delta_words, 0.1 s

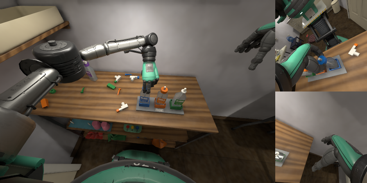R 396 190 310, 0 100 0, 28 0 96, 96, tips 15 -12 123, 21 106 124, 4 106 125, -13 107 122, -28 104 102. L 38 373 322, 0 100 -1, -5 1 100, 29, tips 15 -25 124, 23 -69 125, 6 -69 125, -10 -43 56, -22 -41 51. Base. Camera 545, -1 78 62, 100 1 0

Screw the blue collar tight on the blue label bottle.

R right 0t500500500 L right 0 tipaway 0 close 7t500498500i500501499m500501500r500500500l500501501 B500500500
